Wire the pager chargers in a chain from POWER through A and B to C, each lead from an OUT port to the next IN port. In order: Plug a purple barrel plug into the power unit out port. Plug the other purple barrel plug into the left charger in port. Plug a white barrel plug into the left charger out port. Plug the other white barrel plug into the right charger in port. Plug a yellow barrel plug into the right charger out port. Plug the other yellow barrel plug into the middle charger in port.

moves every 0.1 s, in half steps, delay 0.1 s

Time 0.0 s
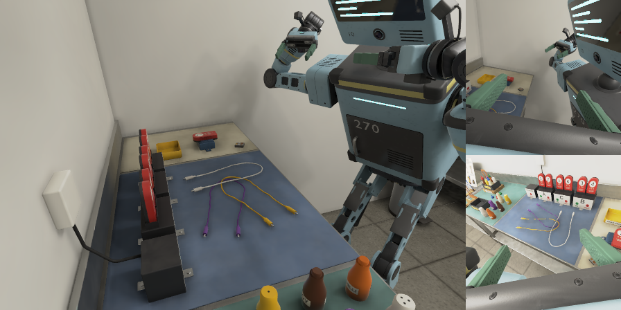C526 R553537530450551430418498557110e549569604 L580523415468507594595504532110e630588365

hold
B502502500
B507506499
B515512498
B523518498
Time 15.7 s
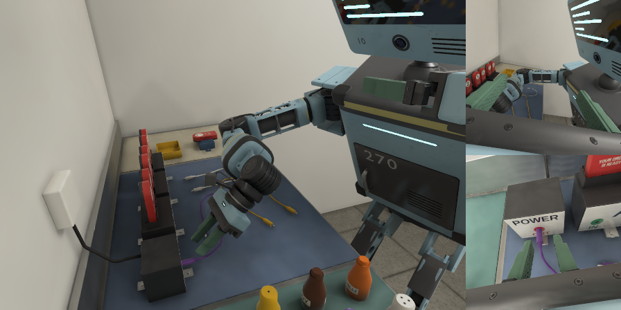C526 R477615371433567468456500590032e498583465 L560523352471507596596504529110e608588300

R501510584498436501500e517472667
R504508585498436501500
R504508579498440501500
R503506575498444501500e542458608
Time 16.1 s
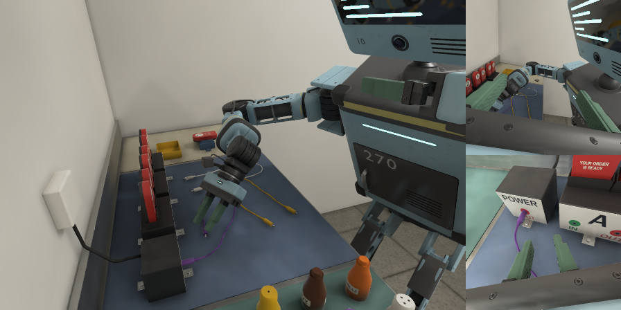C526 R478616388454566441422500562032e501578498 L559523352471507595596504529110e608589300

R501506565498452501500e538462582
R499504557498460501500e532470561
R501506550500464500500
R502504546500466500500
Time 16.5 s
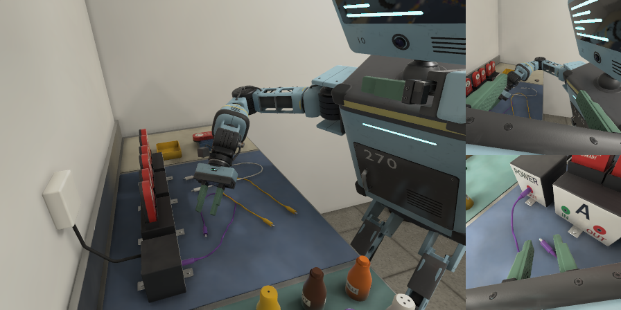C526 R479617402477565428405500530032e510571517 L559523352471507595596504529110e608589300

R502502539498470501500
R501502531498476501500
R501502516
hold
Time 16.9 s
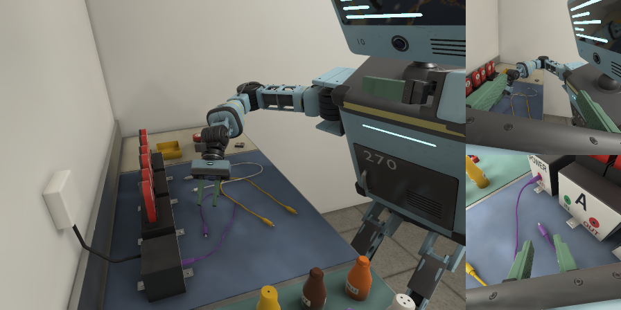C526 R479617410493564423400500509032e514569523 L559523352471507595596504528110e608588300

R502500499500498500500
hold
hold
R498504488500492500500
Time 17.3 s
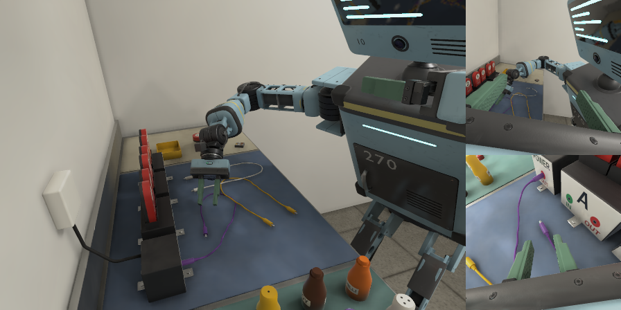C526 R479617411495564423400500507032e514569523 L559523352471507596596504528110e608589300

R498508473502484499500
R496516455502474499500
R496520447500466500500
R497528451500468500500
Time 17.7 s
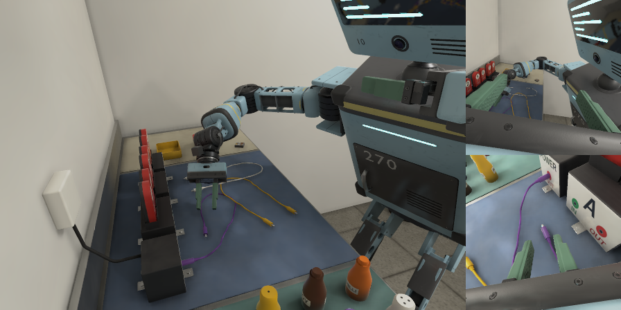C526 R479619406503564423400500496032e510571517 L559523352471507595596504528110e608589300

R499532465500478500500
R500534479
R501534491501498502500
R501528497
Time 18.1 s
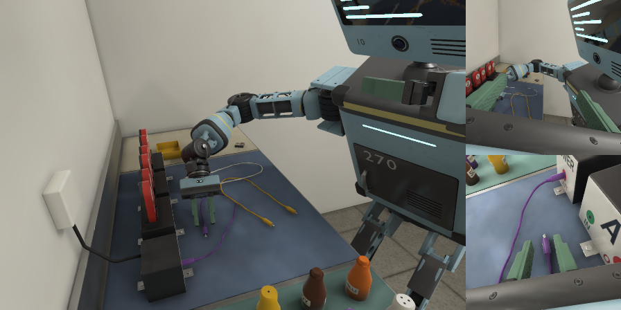C526 R478625397517564425402500479032e505577507 L559523352471507595596504529110e608589300

R500520500500500500500
R498510501
hold
hold
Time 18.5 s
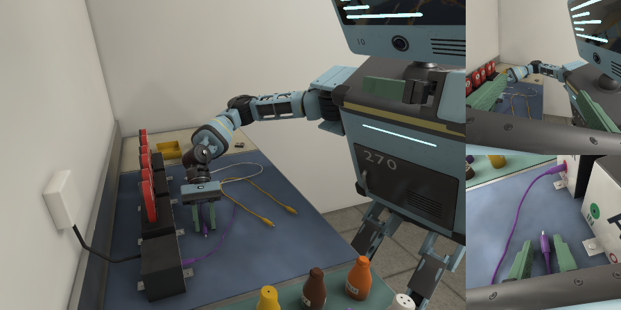C526 R479629397517563424402500479032e505578506 L560523352471507595596504528110e608588300

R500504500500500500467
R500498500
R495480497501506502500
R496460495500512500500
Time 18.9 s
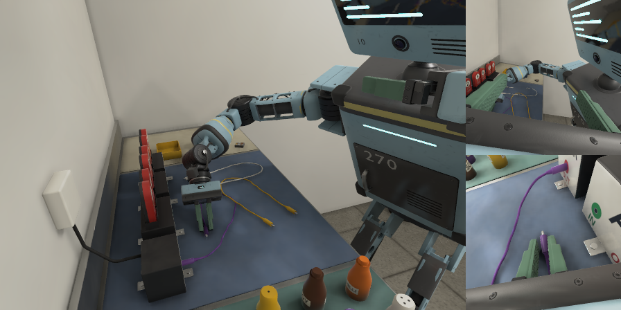C526 R479629397517563424402500478011e505578506 L560523352471507596596504528110e608589300

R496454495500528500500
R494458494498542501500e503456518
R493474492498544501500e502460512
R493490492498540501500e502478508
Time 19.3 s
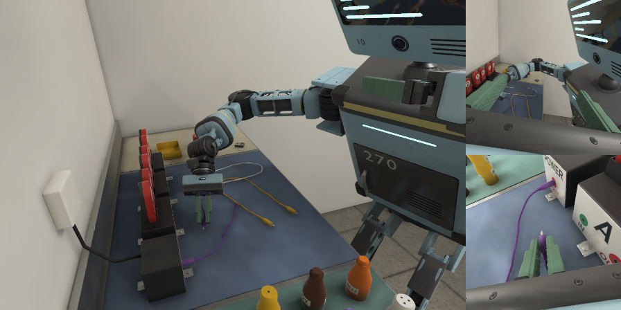C526 R478621396502564423400500497011e505572510 L559523352471507596596504528110e608588300

R496502493497536499500e500490500
R494500495497536499500e499496496
R496502495500538500500
R494500495500542500500
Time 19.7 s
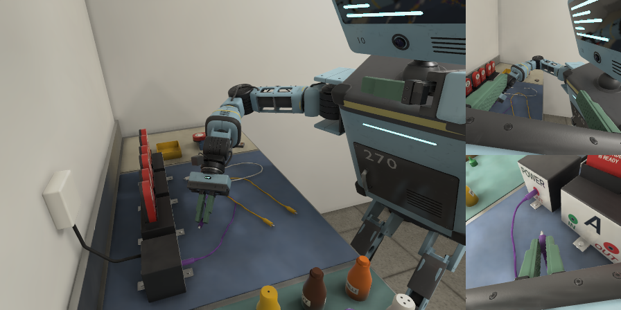C526 R477620395481563425403500525010e506569510 L559523352471507596596504528110e608588300

R492502494500546500500
R492502494498554501500
R490502495499560503500e482528449
R491500497497564503500e478524438
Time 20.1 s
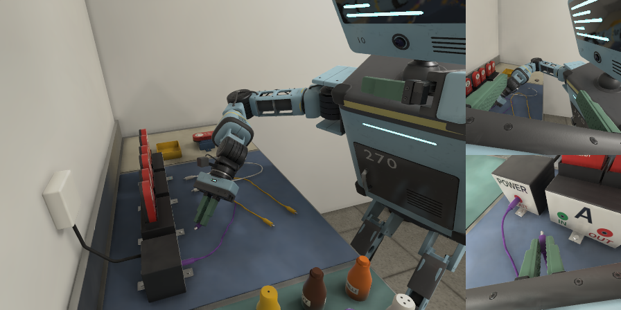C526 R475620394457563436417500556010e504574506 L559523352471507596596504528110e608588300

R492498496499564503500
R495500497498564501500
R493504498498556501500
R489510497501542502500
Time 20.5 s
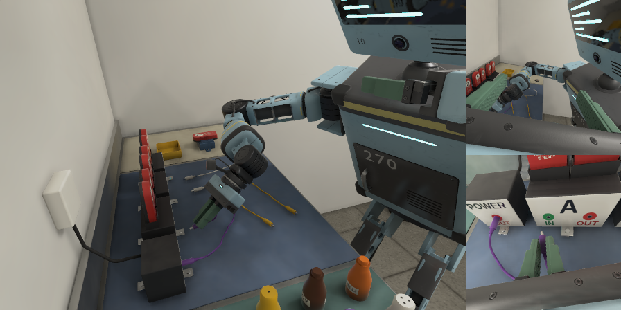C526 R474620393432562461451500587010e500580491 L559523352471507596596504528110e608588300

R487510498503526501500
R491504499500512500500
hold
hold
